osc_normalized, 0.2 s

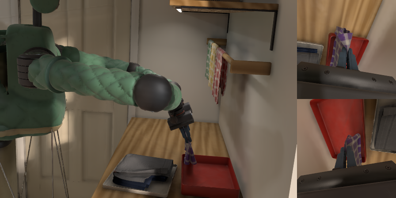R 728 -203 986, 40 -10 -91, -88 23 -42, 5. L 770 -42 984, 40 -11 -91, 88 -23 41, 4. Base. Camera 250 -1641 1529, 19 95 -23, 98 -18 5

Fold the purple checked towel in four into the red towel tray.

[0.044, -0.181, -0.008, -0.017, -0.081, -0.008, 0.88, 0.060, -0.185, -0.007, -0.024, -0.073, -0.023, 0.90, 0.000, 0.000, 0.000]
